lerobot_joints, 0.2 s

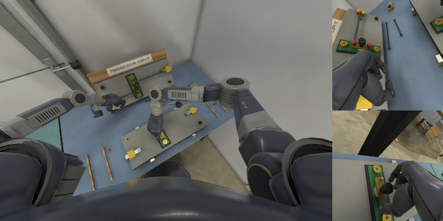R joints 3 69 -102 72 110 -82 -108, 314 40 76, 0 1 -100, -99 13 0, 18, tips 17 23 107, 17 70 108, 7 44 74, -10 41 66, -21 39 59. L joints 79 79 -113 98 96 -36 -34, 442 282 109, 0 0 -100, -71 71 0, 8, tips 17 -31 106, 18 -64 108, 6 -43 74, -10 -40 66, -22 -39 59. Torso joints 698. Base. Head 0 60. Camera 101 2 692, 50 0 -87, 0 -100 0
{"right_j1.pos": 3.1, "right_j2.pos": 69.3, "right_j3.pos": -101.7, "right_j4.pos": 71.6, "right_j5.pos": 110.3, "right_j6.pos": -81.8, "right_j7.pos": -107.9, "right_grip.pos": 19, "right_thumb_x.pos": 16.6, "right_thumb_y.pos": 23.4, "right_thumb_z.pos": 106.8, "right_index_x.pos": 17.0, "right_index_y.pos": 69.9, "right_index_z.pos": 107.6, "right_middle_x.pos": 6.7, "right_middle_y.pos": 43.7, "right_middle_z.pos": 73.8, "right_ring_x.pos": -9.7, "right_ring_y.pos": 40.5, "right_ring_z.pos": 65.5, "right_little_x.pos": -21.5, "right_little_y.pos": 39.0, "right_little_z.pos": 59.3, "left_j1.pos": 78.9, "left_j2.pos": 78.9, "left_j3.pos": -112.8, "left_j4.pos": 98.0, "left_j5.pos": 95.9, "left_j6.pos": -36.3, "left_j7.pos": -34.2, "left_grip.pos": 8, "left_thumb_x.pos": 17.1, "left_thumb_y.pos": -30.7, "left_thumb_z.pos": 106.2, "left_index_x.pos": 17.8, "left_index_y.pos": -63.8, "left_index_z.pos": 107.7, "left_middle_x.pos": 6.1, "left_middle_y.pos": -43.0, "left_middle_z.pos": 73.9, "left_ring_x.pos": -9.8, "left_ring_y.pos": -40.2, "left_ring_z.pos": 66.3, "left_little_x.pos": -21.5, "left_little_y.pos": -38.8, "left_little_z.pos": 59.4, "t1.pos": 697.5, "forward.pos": 0.0, "left.pos": 0.0, "turn_left.pos": 0.0, "pan.pos": 0.0, "tilt.pos": 60.1}

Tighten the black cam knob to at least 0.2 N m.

{"right_j1.pos": -6.7, "right_j2.pos": 71.7, "right_j3.pos": -103.1, "right_j4.pos": 65.9, "right_j5.pos": 108.5, "right_j6.pos": -92.0, "right_j7.pos": -126.5, "right_grip.pos": 19, "right_thumb_x.pos": 16.5, "right_thumb_y.pos": 23.4, "right_thumb_z.pos": 106.8, "right_index_x.pos": 17.0, "right_index_y.pos": 69.8, "right_index_z.pos": 107.6, "right_middle_x.pos": 6.7, "right_middle_y.pos": 43.7, "right_middle_z.pos": 73.9, "right_ring_x.pos": -9.8, "right_ring_y.pos": 40.6, "right_ring_z.pos": 65.7, "right_little_x.pos": -21.3, "right_little_y.pos": 39.0, "right_little_z.pos": 59.4, "left_j1.pos": 78.9, "left_j2.pos": 78.9, "left_j3.pos": -112.9, "left_j4.pos": 98.0, "left_j5.pos": 95.8, "left_j6.pos": -36.3, "left_j7.pos": -34.1, "left_grip.pos": 8, "left_thumb_x.pos": 17.1, "left_thumb_y.pos": -30.6, "left_thumb_z.pos": 105.7, "left_index_x.pos": 17.7, "left_index_y.pos": -63.9, "left_index_z.pos": 107.8, "left_middle_x.pos": 6.1, "left_middle_y.pos": -43.1, "left_middle_z.pos": 73.9, "left_ring_x.pos": -9.8, "left_ring_y.pos": -40.3, "left_ring_z.pos": 65.8, "left_little_x.pos": -21.3, "left_little_y.pos": -38.8, "left_little_z.pos": 59.4, "t1.pos": 697.8, "forward.pos": 0.0, "left.pos": 0.0, "turn_left.pos": 0.0, "pan.pos": 0.1, "tilt.pos": 60.0}
